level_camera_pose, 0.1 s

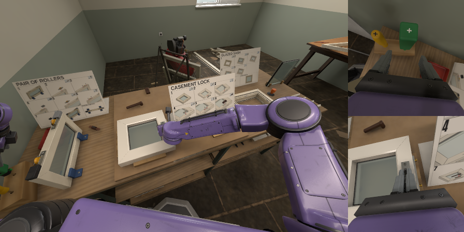R -53 530 384, -24 71 67, 95 1 33, 8. L -677 442 178, -47 83 -29, -52 1 85, 74. Base. Head 8 49. Camera 1496, 0 76 65, 100 0 0
R487632346476571567595501533008 L331610295453583471448501585074 B500500500 E500500

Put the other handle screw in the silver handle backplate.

R487633346476571567595501533000 E501500
